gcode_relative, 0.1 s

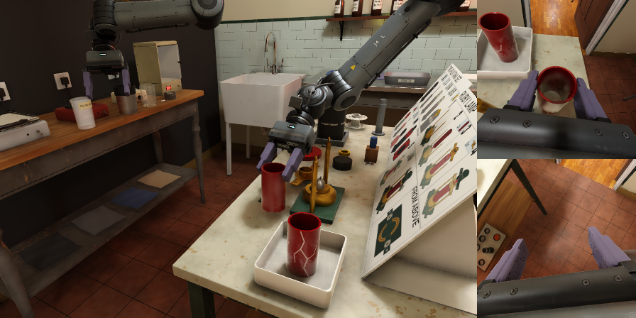R 455 -475 251, 44 37 -82, 64 -77 0, 94. L 494 60 115, 81 -14 -57, -17 -99 0, 55. Base. Camera 1062 279 415, -80 -44 -40, -46 89 -4

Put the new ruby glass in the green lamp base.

T2 G91 G1 X-1.9 Y1.3 Z20.4 A0.0 B0.0 C-1.0 S49.5
